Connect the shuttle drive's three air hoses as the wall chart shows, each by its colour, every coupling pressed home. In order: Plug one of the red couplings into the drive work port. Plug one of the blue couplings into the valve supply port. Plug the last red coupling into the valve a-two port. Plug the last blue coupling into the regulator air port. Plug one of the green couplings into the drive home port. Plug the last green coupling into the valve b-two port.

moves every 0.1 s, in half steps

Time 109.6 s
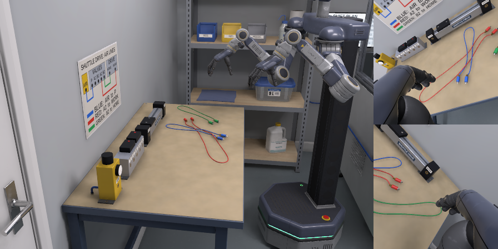C521 R547617740500600500400500490096t515488623i521606624m504606625r487607622l472604602e626619735 L585606646500600500600500510096t515512623i521394624m504394625r487393622l472396602e663600612

R502498502 L502498502
B501502496
B503506487
B506511475
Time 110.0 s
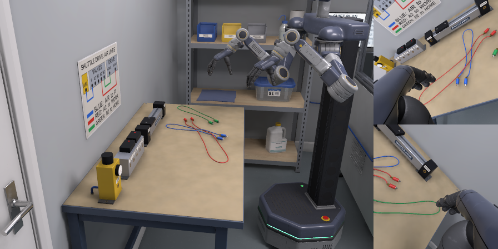C521 R547617742500600500400500493096t515488623i521606624m504606625r487607622l472604602e626619734 L582606647500600500600500507096t515512623i521394624m504394625r487393622l472396602e660600611

B510516463
B513522452
B515526443
B517528436
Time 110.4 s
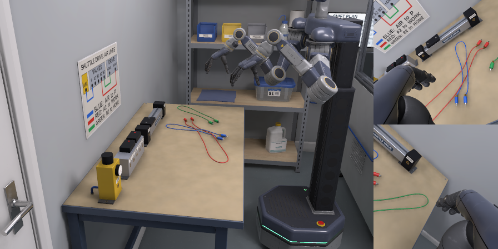C521 R543617751500600500400500506096t515488623i521606624m504606625r487607622l472604602e621619733 L566606653500600500600500493096t515512623i521394624m504394625r487393622l472396602e638600606

B519530431
B520532427
B521533425
B520532426
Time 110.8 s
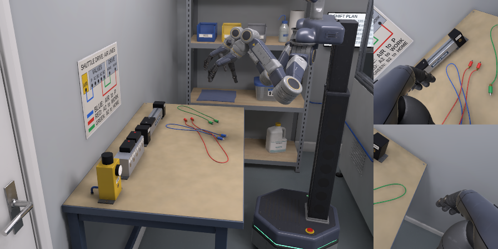C521 R542617769500600500405500531096t515488623i521606624m504606625r487607622l472604602e614619733 L540606668500600500595500469096t515512623i521394624m504394625r487393622l472396602e602600605

R502500502 B519531430
B518529436
B516525443
B512521452
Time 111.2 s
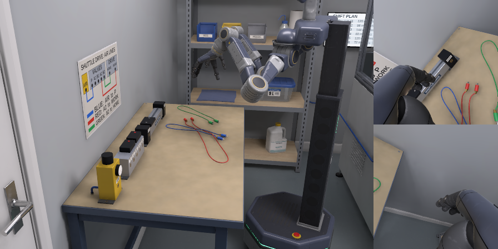C521 R543617782500600500412500547096t515488623i521606624m504606625r487607622l472604602e607619734 L524606683500600500588500453096t515512623i521394624m504394625r487393622l472396602e570600611

B509517462
B507512473
B504506486
hold
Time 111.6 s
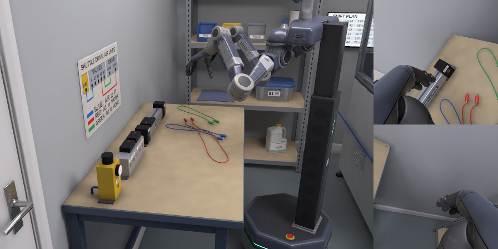C521 R545617788500600500416500555096t515488623i521606624m504606625r487607622l472604602e604619735 L517606691500600500584500445096t515512623i521394624m504394625r487393622l472396602e556600616

hold
hold
hold
hold
